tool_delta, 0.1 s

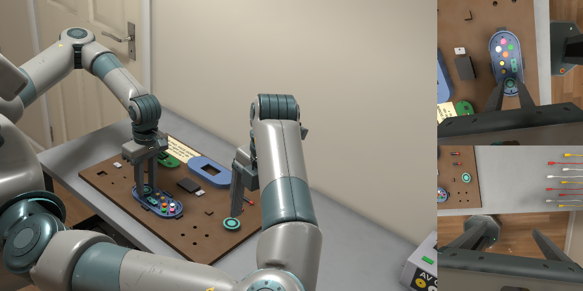R 120 667 746, 0 100 0, 59 0 -81, 128. L -151 907 1174, 0 100 0, -69 0 -72, 33. Base. Camera 945, 3 54 84, 100 -6 0

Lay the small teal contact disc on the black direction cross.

R500500500500500500500 L500500500500500500515 B500500500
